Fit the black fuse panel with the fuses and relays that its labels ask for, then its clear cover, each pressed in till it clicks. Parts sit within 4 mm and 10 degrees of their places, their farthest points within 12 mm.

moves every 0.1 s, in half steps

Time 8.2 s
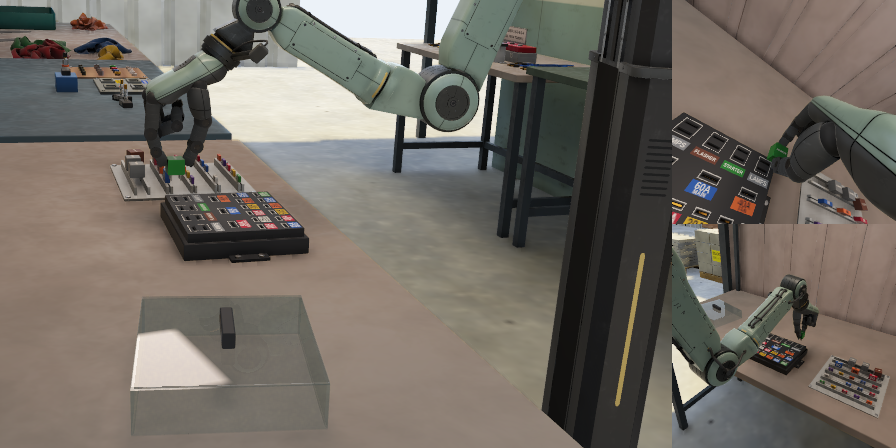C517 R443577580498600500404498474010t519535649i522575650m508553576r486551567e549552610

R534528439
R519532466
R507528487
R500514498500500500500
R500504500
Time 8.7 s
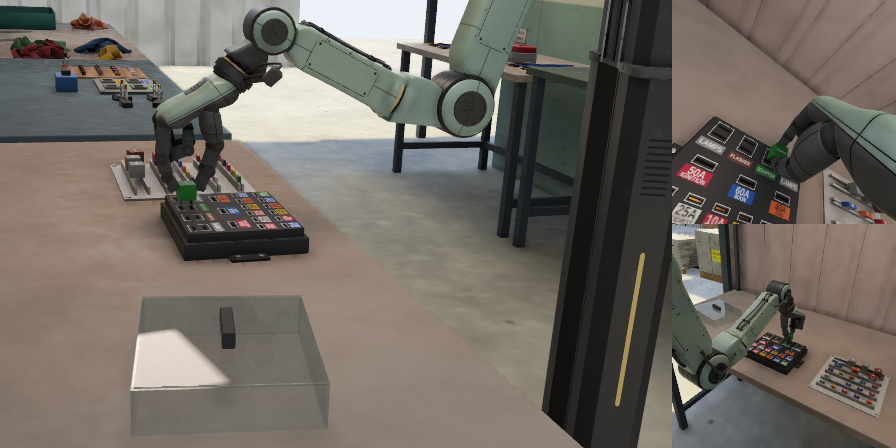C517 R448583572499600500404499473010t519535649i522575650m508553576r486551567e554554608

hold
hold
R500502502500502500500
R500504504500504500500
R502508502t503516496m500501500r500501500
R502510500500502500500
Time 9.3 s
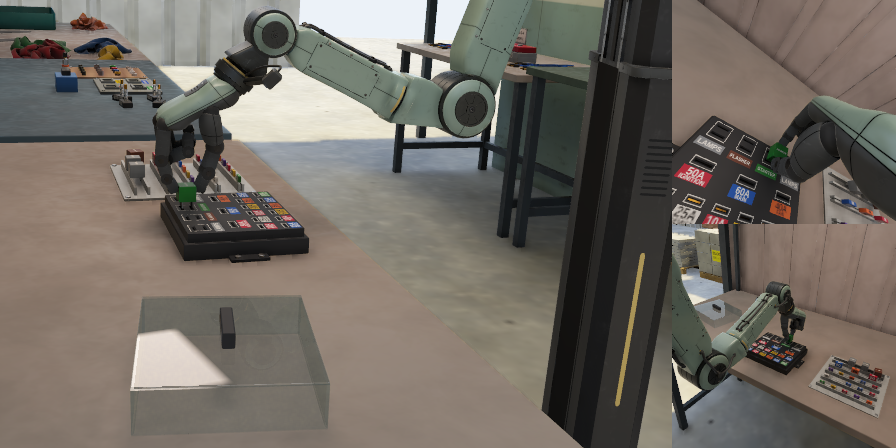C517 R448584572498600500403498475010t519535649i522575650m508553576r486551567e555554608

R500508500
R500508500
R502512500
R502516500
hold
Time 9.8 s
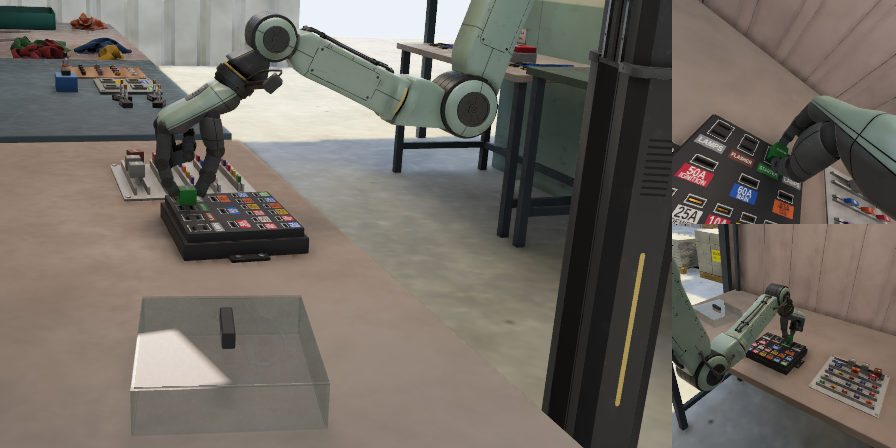C517 R448585572498600500403498476011t520535649i522575650m508554576r486552567e555554609

hold
R502516502t503519494i502482494
R502520502t504528490i504473489m500500501
R504526500t504530489i504472488
R504532500i505471489
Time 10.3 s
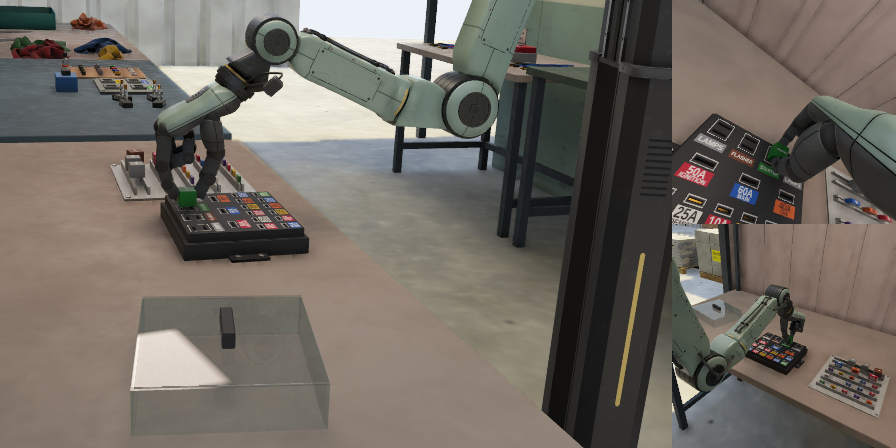C517 R448586572497600500403497476010t519536648i521574650m508554576r486552567e556554609

R504536502t503529490i505471489
R504540502
R504538500
hold
hold
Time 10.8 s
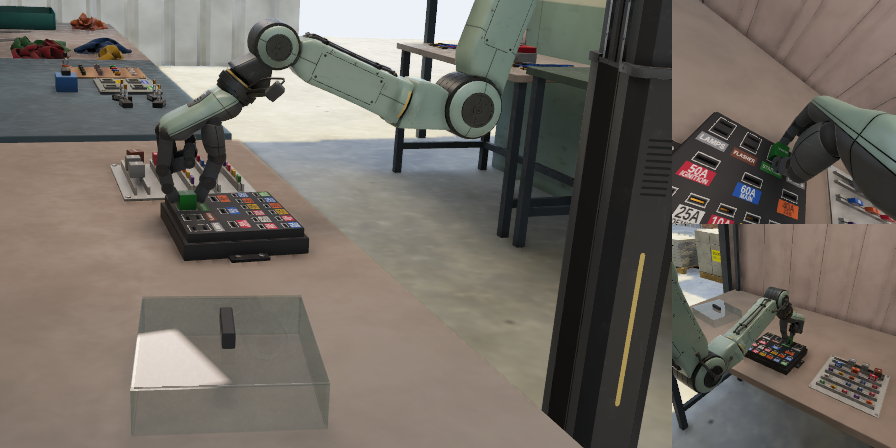C517 R448588572497600499403497476009t519537648i521575650m508554576r486552567e557554609

R502524502t502514496i503484495
R500516502t499500500i499500500
R498508502t500499500
R498502502i499501500
R498498502t500500499
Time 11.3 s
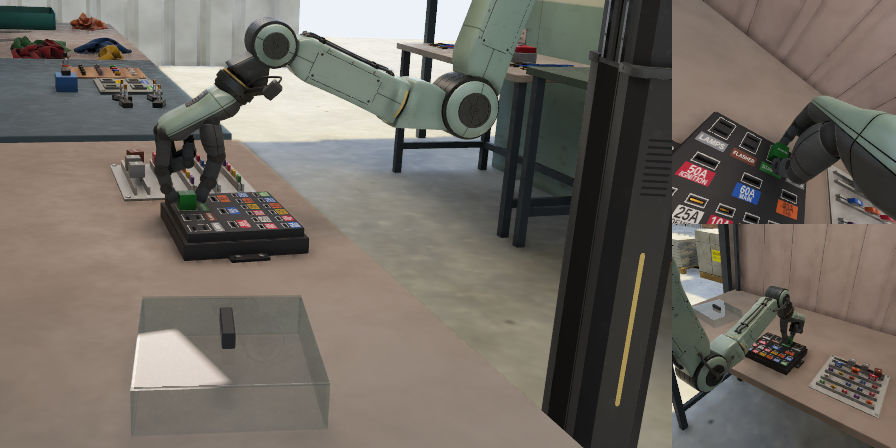C517 R448588572498600500403498476013t519534648i521577650m508554576r486552567e556554609

R500494502t500500499i500501500
R497482506t500496500i500505500m500500501r500500501
R493470515t500491501i499510500m500501504r500498505
R478472542i499510499m500499508r500497508
R463482571t501495501i499505500m500500507r500497508
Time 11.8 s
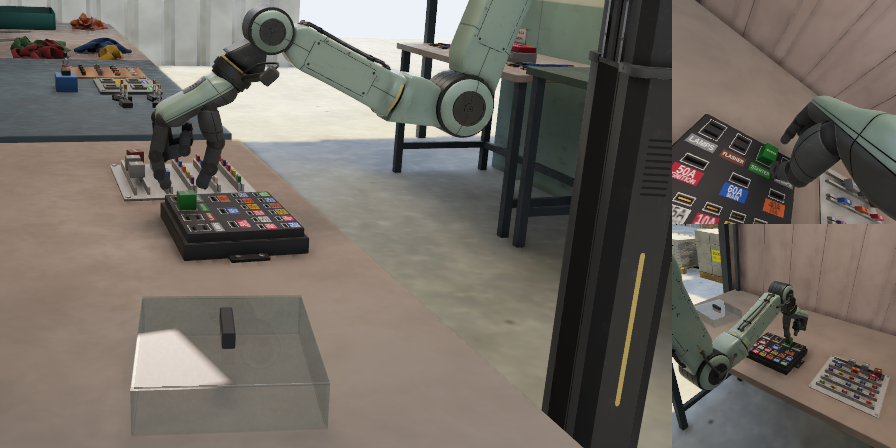C517 R446583576498600500403498476024t519527648i520586650m508554580r487550572e553554609

R451490588t501499500m500499506r500499506
R449498596500498500500r500500504
R451500596m500500503r500500503
R451500596
R449498598m500500502
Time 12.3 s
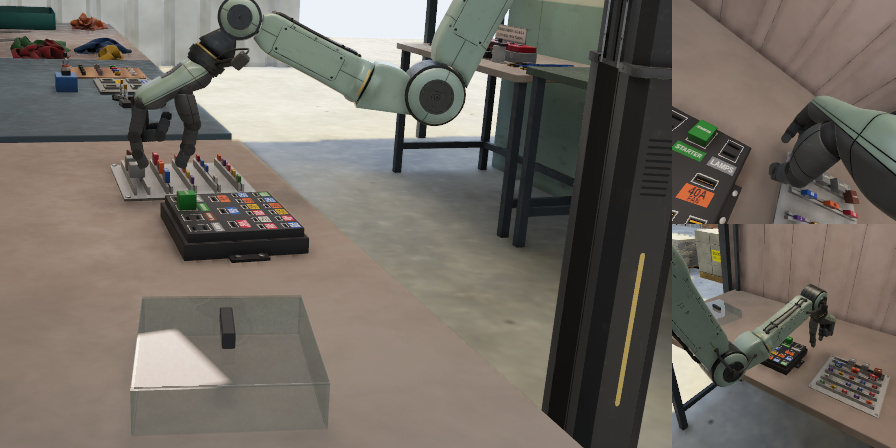C517 R432581602499600500403499475025t520526648i520587650m508554587r487548579e543550616

R451500598500500500500
R451500596m500499502
R451500594
R454504586
R461510575
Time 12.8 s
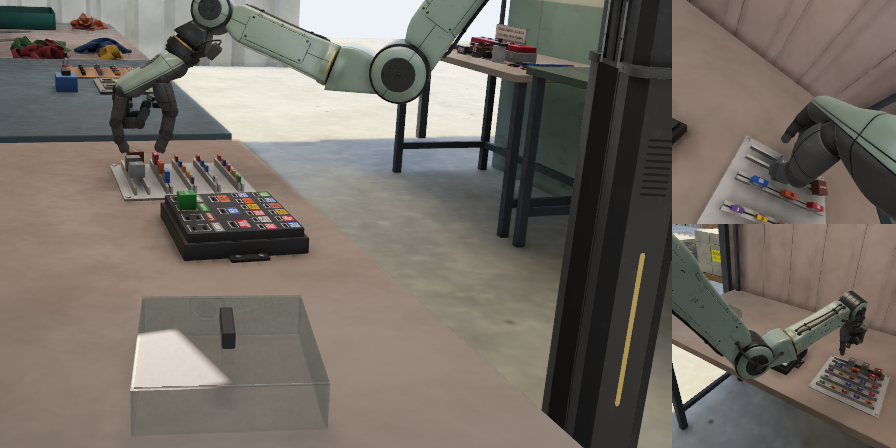C517 R419582628499600499403499474025t520526648i520587650m508552589r487548579e530543626

R475516550
R488520523
R497514508
hold
hold
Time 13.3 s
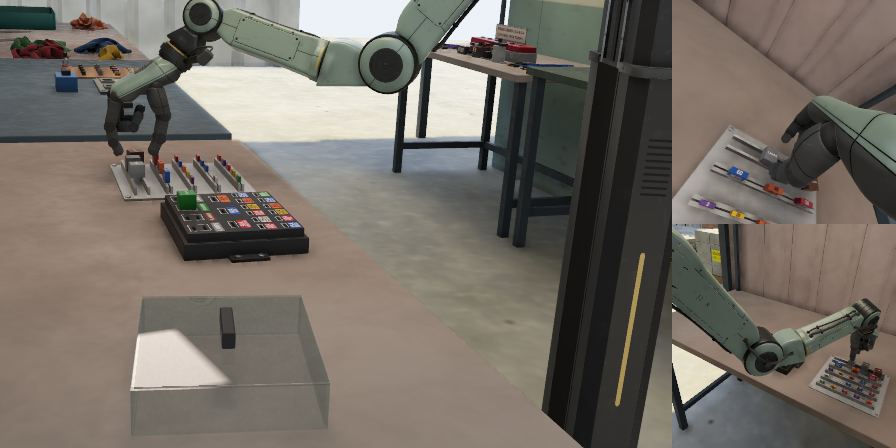C517 R415585635499600499403499475025t520526648i520587650m508552589r487548579e527541629

hold
R500514496500498500500i500497500
R501526492t500504501i501494500
R503530492i501494500
R502524496t500504500i501494500
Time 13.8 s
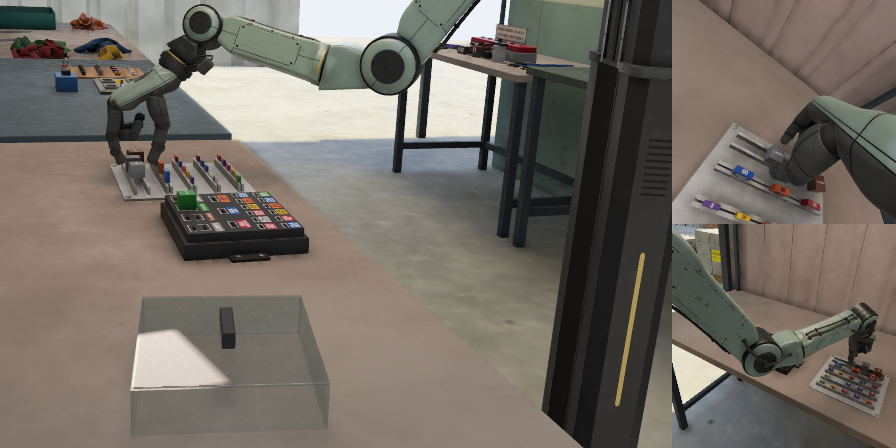C517 R415590634499600500404499474020t520528649i520582650m508552589r487548579e528541629

R500516498t500505500i500494500
R498508500t500505500i500494500
Ri501494500
Rt500505500i501494500
Rt500504499i501495499
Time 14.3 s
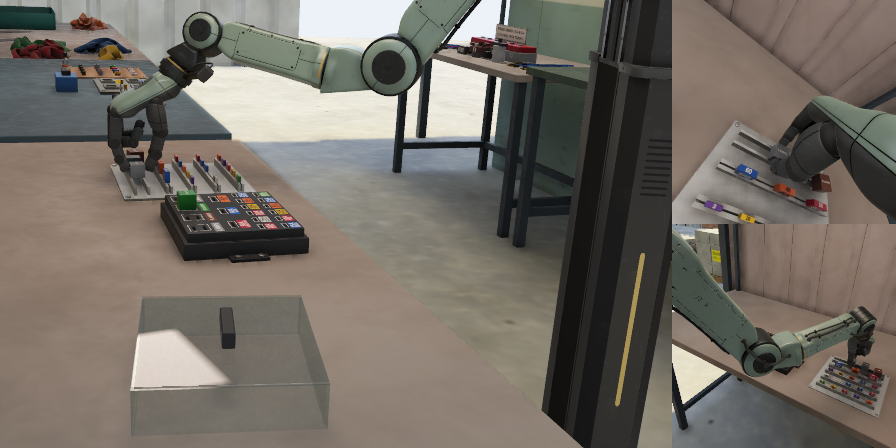C517 R415592634499600500404499474012t520533649i521576651m508552589r487548579e528541629

Rt500510497i501491497m500500497r500500497
Rt501516495i502485494m500499496r500500496
hold
Rt502516496i503484495m500500496r500500497
Rm500500496r500500497
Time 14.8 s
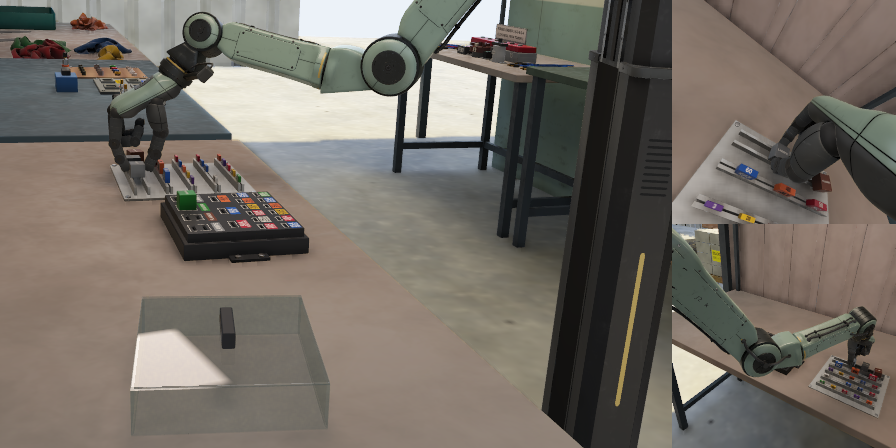C517 R415592634499600500404499474010t520534648i521574650m508552585r487548575e528542629

R500496500i502485496m500500496r500500497
R500482500m500500496r500501497
R502464498m500500496r500501497
R507442485
R517432465m500501497r500501497
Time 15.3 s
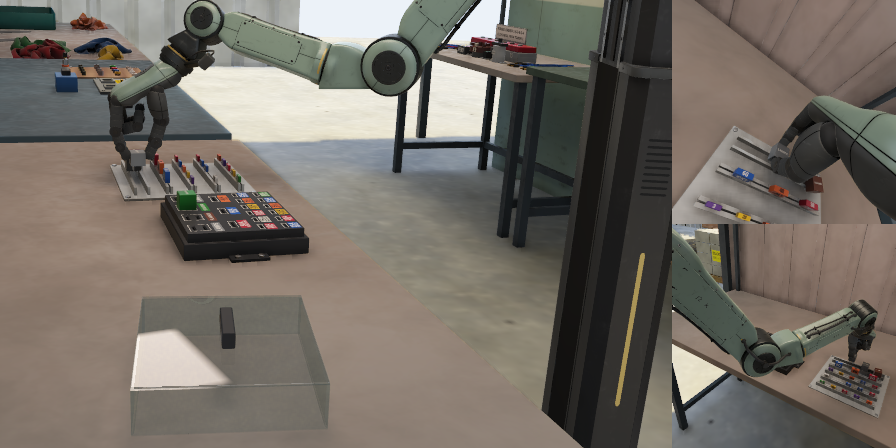C517 R416585632498600499404498474010t520534649i521575650m509552579r487549571e528542628

R530446439
R540470413
R545488404m500501498r500502498
R547498402
R547502402
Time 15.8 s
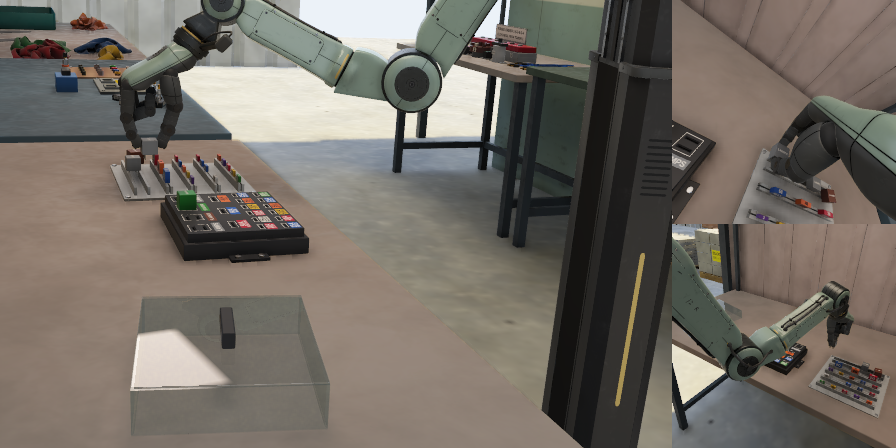C517 R426576610498600500403498474011t520534649i521575650m509554576r486552567e537547619

R545500402
R545500404500500500500
R545500404
R545500402
R545500404500500498500
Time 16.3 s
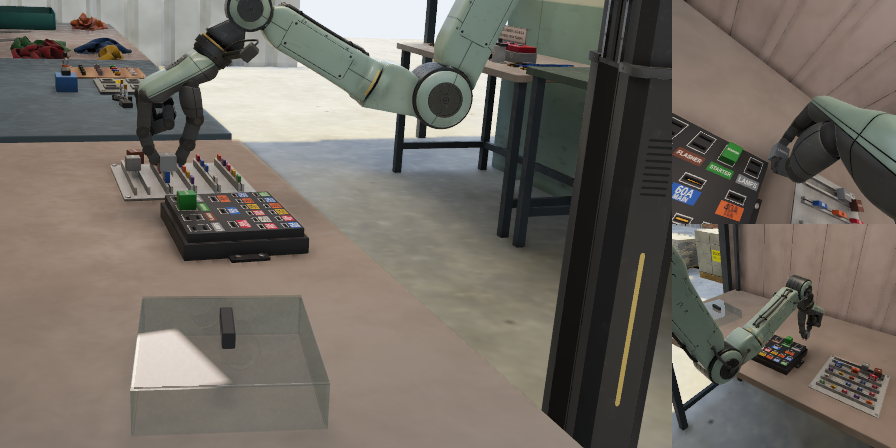C517 R439576583498600500403498474011t520534649i521575650m509554575r486552567e547551610

R547502404
R545500404
R545500404500500500500
R545504406
R540516415
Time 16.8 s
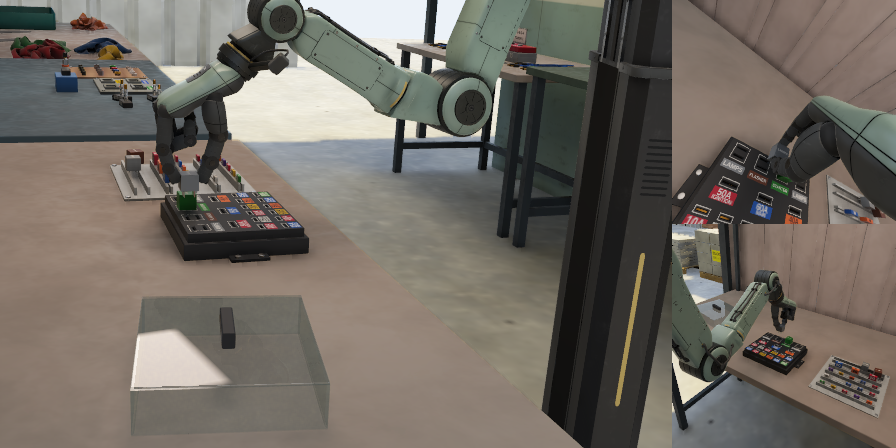C517 R452577557498600501403499475011t520534649i521575650m509554575r486552567e552553603

R533528433
R518532460
R507528485
R502516498
R500506502
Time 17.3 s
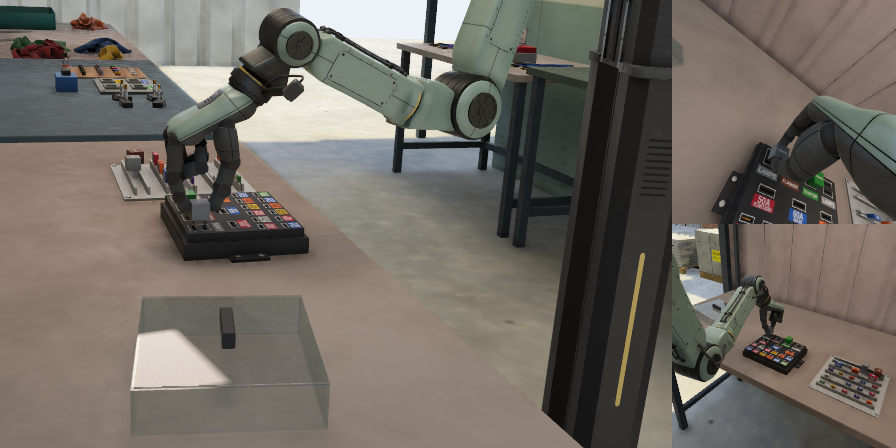C517 R456584547499600501403499474011t520534649i521575650m509554575r486552567e555553601

hold
hold
R500502502498500504500
R502504502497498506500
R502506502
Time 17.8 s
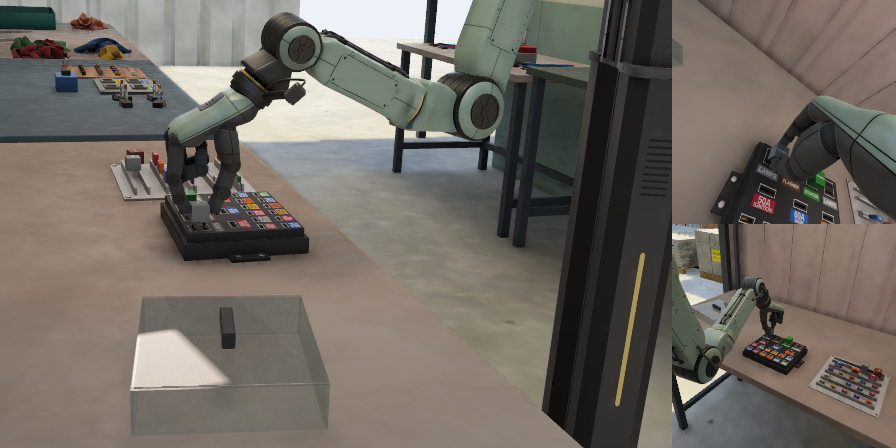C517 R456585547497600500404497474011t520534649i521575650m509554575r486552567e557554602

R500506500
R500508500
R500508500
R500512500
R500516502
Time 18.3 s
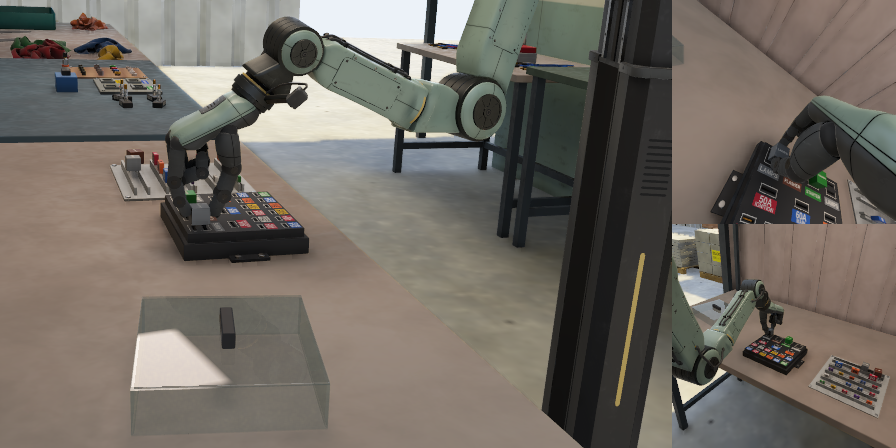C517 R456586547496600499404496474011t520534649i521574650m509554575r486552567e557554602

hold
hold
R502518502t503519495i503481494m500500501r500500501
R502522502t504529490i505472489r500499501
R502528502t504530489i505471488
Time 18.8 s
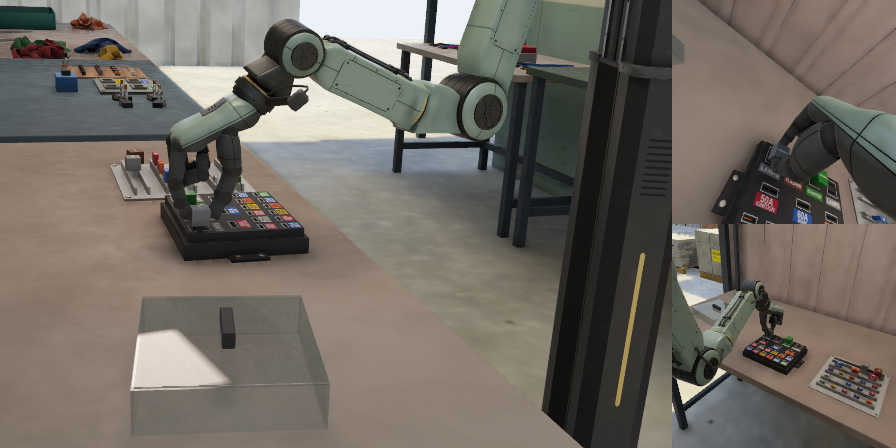C517 R457586547495600499404495474010t520535648i521574650m509554576r486552568e558554602

R504532502i505470488
R504538502t503530490
R504542502
R504538500
hold
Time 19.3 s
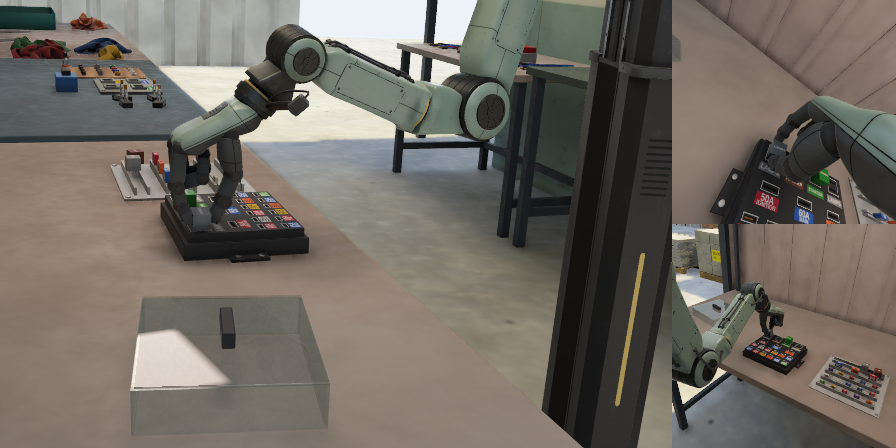C517 R456588548494600499403494475009t526535648i533573651m509554576r486551568e559554603

hold
R506544497
R506548497
R506548497
hold
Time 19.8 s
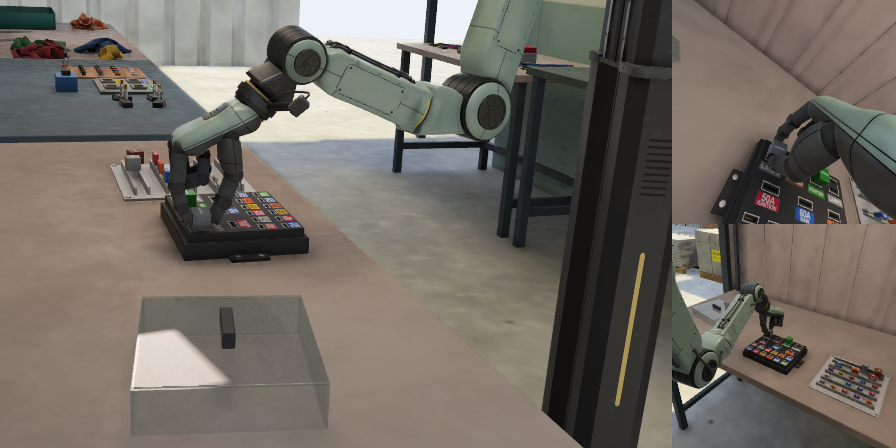C517 R457588548494600498403494475009t526535648i533573651m509554576r486551568e559554603

R506548499
hold
R504546498t498523493i493473489
R504534496t499508498i497492498
R502522496t501500500i501500500
R500508498t504499500i507500500
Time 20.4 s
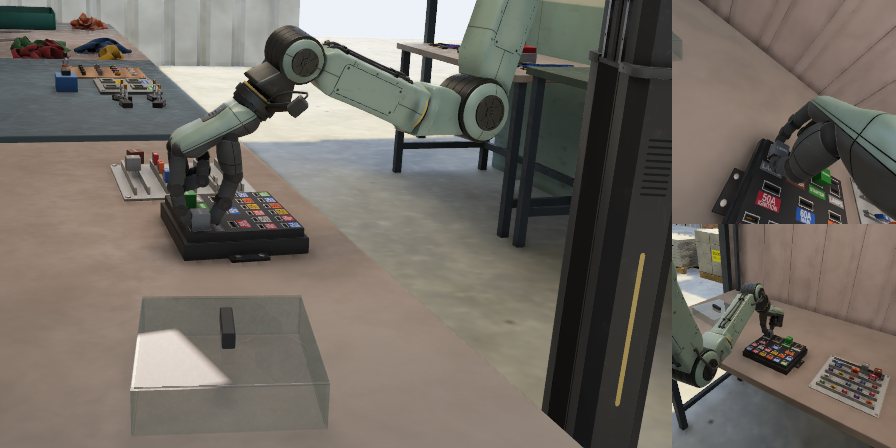C517 R457589548496600499403496474011t524534648i531576651m509554576r486551568e559554603

R498498496t503499500
R498490496t502499500i502500500
R500488498t500498500i498505500m500499504r500499503
R500472498t498494500i495509500m500499506r500498506
R500458500t495493500i491508499m500498509r500497508
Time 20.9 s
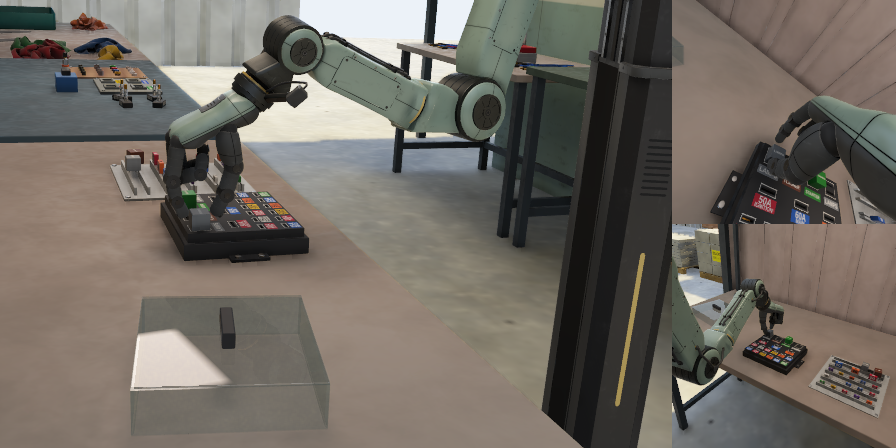C517 R456584547496600500404496474019t524529648i530582651m509553581r487550572e557554602

R506466503t496496500i491505499m499500507r500499507
R514482505t497500500m499500506r500499505
R525496508i496500500m499500504r500500503
R531502511i497499500m500500503r500500502
R525510508i498499500
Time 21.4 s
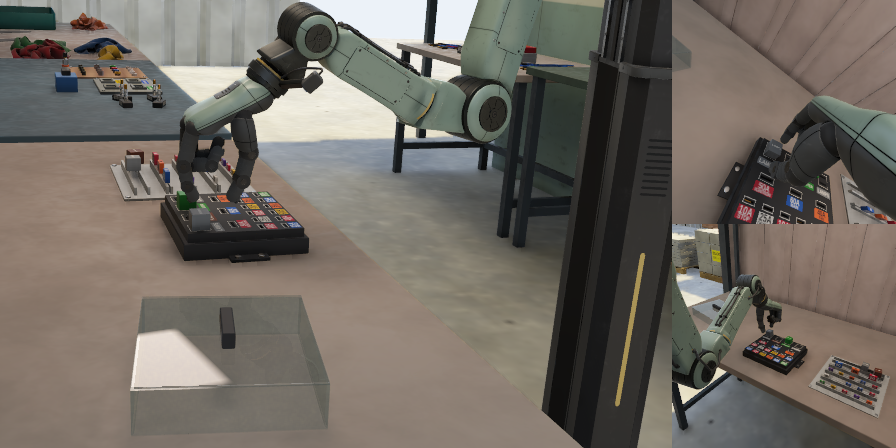C517 R462580549496600500404496474022t520528648i521584650m508552589r487548579e560555604

R516518505r500500501
R508528503
R504534502
R504534502
R508542505
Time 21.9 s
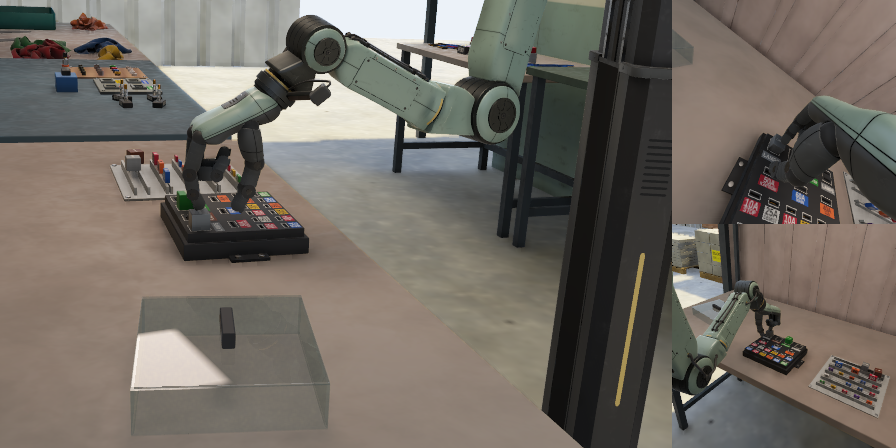C517 R463584550493600498404493474021t520528648i520583649m508552589r487548580e564556606

R508542503i500501501
hold
hold
R502518498
R498498498i500501501
